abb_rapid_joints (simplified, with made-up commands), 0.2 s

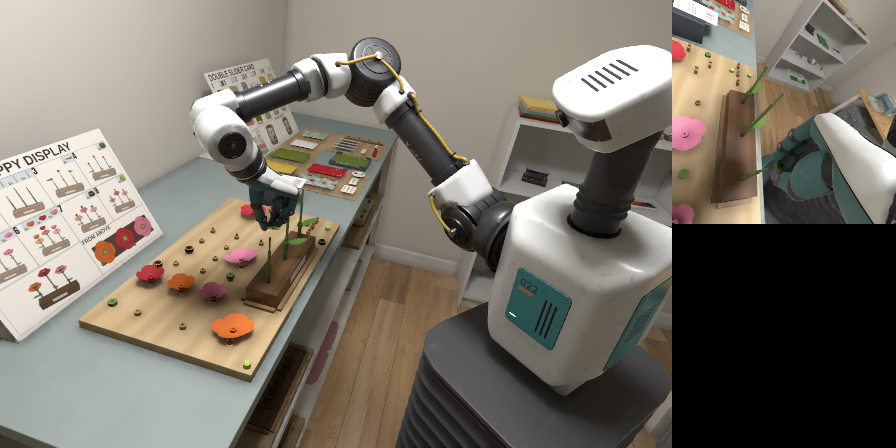R joints -11 134 89 -54 107 -13, 346 -426 211, -1 0 -100, -98 -21 1, 7, tips 15 36 124, 23 58 125, 6 57 125, -10 42 60, -21 40 54. Torso joints 227. Base. Camera 653 218 618, -51 -71 -49, -84 53 11
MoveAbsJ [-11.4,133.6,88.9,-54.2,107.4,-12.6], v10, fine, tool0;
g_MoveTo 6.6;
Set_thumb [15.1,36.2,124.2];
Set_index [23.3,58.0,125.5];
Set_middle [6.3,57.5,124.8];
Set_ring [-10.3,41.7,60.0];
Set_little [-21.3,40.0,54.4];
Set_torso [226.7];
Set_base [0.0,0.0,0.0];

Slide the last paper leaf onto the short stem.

MoveAbsJ [-14.5,133.6,88.7,-54.5,106.6,-11.8], v80, fine, tool0;
g_MoveTo 0.0;
Set_thumb [14.8,39.3,123.2];
Set_index [22.9,56.3,125.0];
Set_middle [6.2,55.5,124.0];
Set_ring [-10.5,41.9,60.0];
Set_little [-20.8,39.9,54.4];
Set_base [0.1,0.0,0.0];
